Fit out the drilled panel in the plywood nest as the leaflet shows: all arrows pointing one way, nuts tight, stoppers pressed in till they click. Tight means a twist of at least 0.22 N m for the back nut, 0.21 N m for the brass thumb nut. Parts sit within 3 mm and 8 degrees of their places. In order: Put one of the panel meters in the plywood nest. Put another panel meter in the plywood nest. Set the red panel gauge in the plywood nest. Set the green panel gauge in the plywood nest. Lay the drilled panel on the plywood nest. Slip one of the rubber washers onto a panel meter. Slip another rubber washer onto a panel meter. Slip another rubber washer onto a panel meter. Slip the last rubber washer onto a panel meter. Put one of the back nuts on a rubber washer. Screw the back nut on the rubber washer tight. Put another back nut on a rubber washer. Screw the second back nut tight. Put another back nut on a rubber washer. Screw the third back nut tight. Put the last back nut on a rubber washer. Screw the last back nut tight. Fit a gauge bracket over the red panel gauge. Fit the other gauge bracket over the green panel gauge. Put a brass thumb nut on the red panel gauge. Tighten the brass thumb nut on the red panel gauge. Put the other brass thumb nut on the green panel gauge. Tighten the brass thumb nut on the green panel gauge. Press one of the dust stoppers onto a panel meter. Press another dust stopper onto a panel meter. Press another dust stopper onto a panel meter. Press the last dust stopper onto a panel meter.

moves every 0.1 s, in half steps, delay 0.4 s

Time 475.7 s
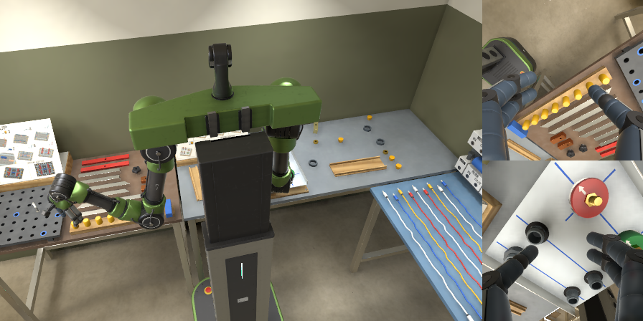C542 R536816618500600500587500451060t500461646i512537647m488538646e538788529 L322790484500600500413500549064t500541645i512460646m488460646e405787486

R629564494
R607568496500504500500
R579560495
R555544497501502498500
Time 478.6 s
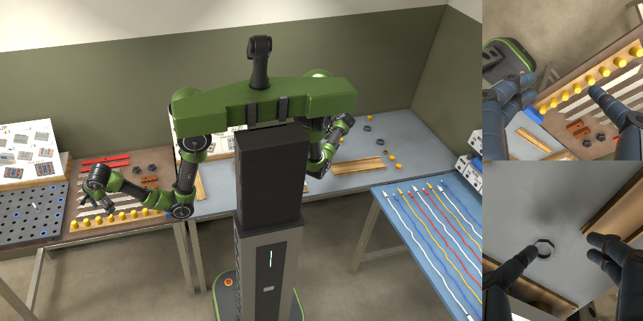C542 R615831631500600500584499446060t500461646i512537647m488538646e579785549 L354790498500600500413500549064t500541645i512460646m488460646e434787498

B513428499
B513429499
B513432499
B512434500
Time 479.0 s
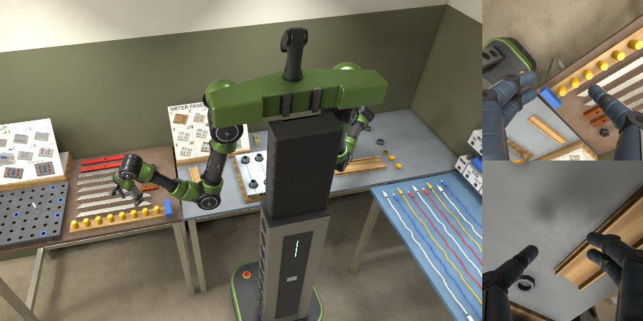C542 R639831641500600500584499446060t500461646i512537647m488538646e606785560 L378790508500600500413500549064t500541645i512460646m488460646e461787510

B512439500
B511443500
B510449499
B508455499
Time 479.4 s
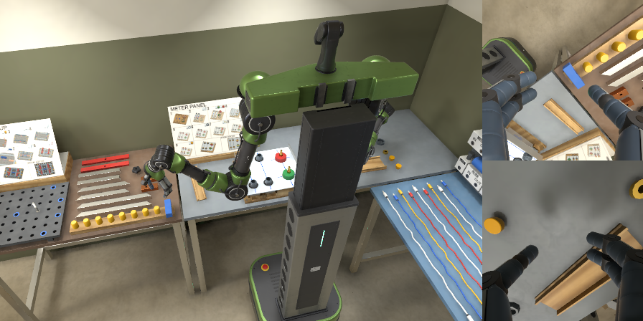C542 R671831654500600500584500445060t500461646i512537647m488538646e635785572 L410790522500600500413500550064t500541645i512460646m488460646e489787522

B507463500
B505470500
B504478500
B503486500
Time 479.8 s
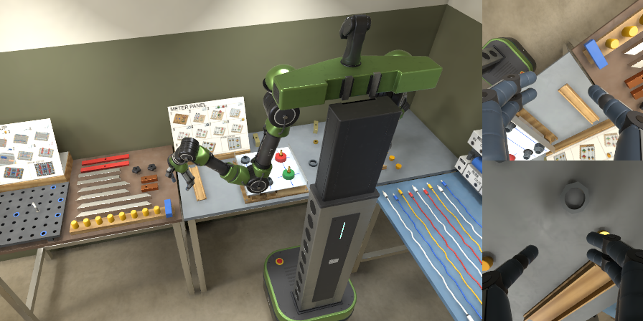C542 R693832663500600500584500445060t500461646i512537647m488538646e657785582 L432790531500600500413500550064t500541645i512460646m488460646e512787532

hold
hold
hold
hold
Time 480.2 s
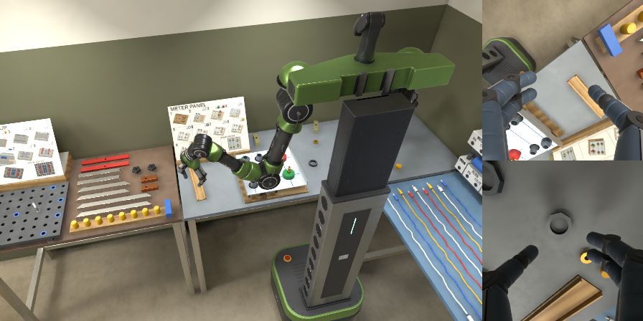C542 R704832668500600500584500445060t500461646i512537647m488538646e670785587 L443790536500600500413500550064t500541645i512460646m488460646e524787537

hold
hold
R502506504
R500512507500498500500
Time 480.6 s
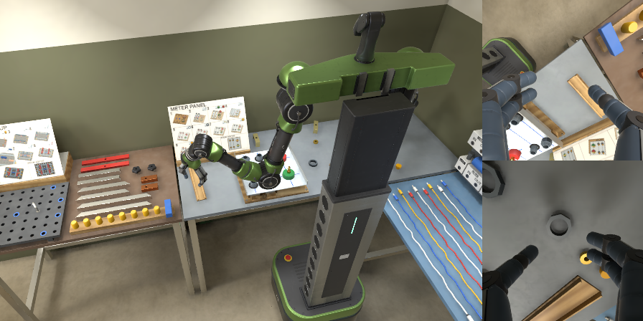C542 R704831668500600500584499445060t500461646i512537647m488538646e671785588 L442790536500600500413500550064t500541645i512460646m488460646e525787538

R499520513500496500500
R499524518
R502522517502496501500
R501518514
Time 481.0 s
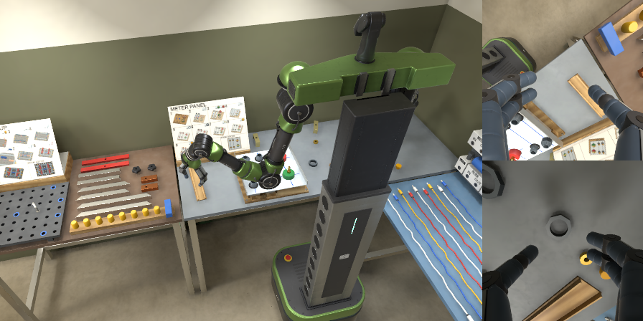C542 R705832668500600500584500445060t500461646i512537647m488538646e671785588 L443790536500600500413500550064t500541645i512460646m488460646e525787538

hold
hold
R500500500500500500500
hold
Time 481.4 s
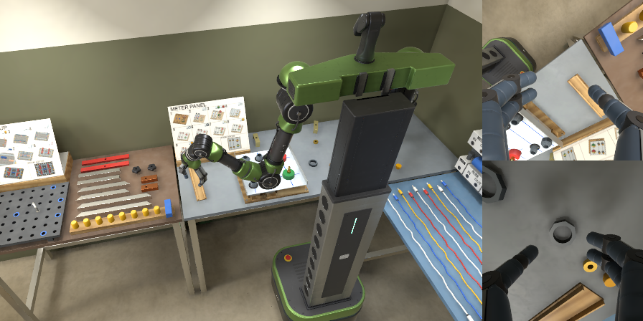C542 R704835671500600500585500447060t500461646i512537647m488538646e672785590 L443790536500600500413500550064t500541645i512460646m488460646e525787538

hold
R495500513500498500500
R488500532500496500500
R480498562500492500500
R469498588500488500500
R462498608500486500500
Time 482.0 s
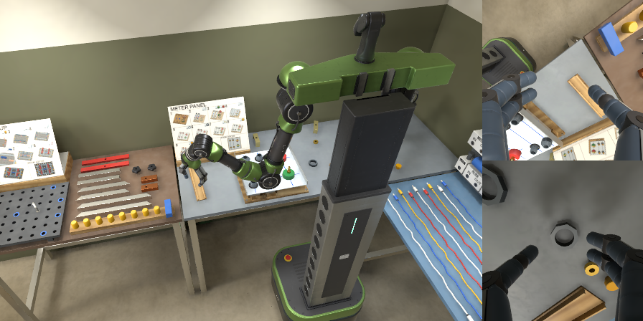C542 R704836672500600500585500448060t500461646i512537647m488538646e672784591 L443790536500600500413500550064t500541645i512460646m488460646e525787538

R458498615500484500500
R461496609502484501500
R465496595502486501500
R473496574502490501500
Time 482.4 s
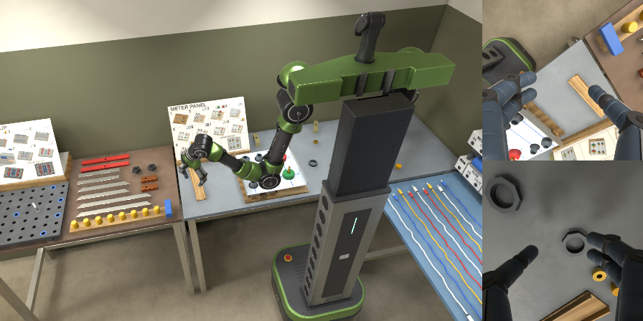C542 R702836680500600500587500451060t500461646i512537647m488538646e674782597 L443790536500600500413500550064t500541645i512460646m488460646e525787538

R480496551
R488496528
R495498513
hold
